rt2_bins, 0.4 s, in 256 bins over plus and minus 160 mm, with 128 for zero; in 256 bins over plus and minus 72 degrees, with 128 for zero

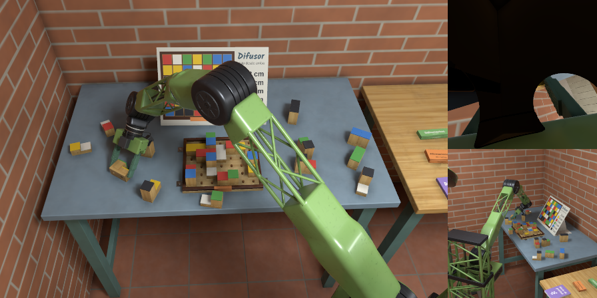R 971 112 22, -10 65 -75, -99 -14 0, 70. Base. Camera 173 525 1074, 42 -52 -75, -77 -63 1

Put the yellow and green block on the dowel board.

0 128 128 150 127 128 128 106 128 128 128
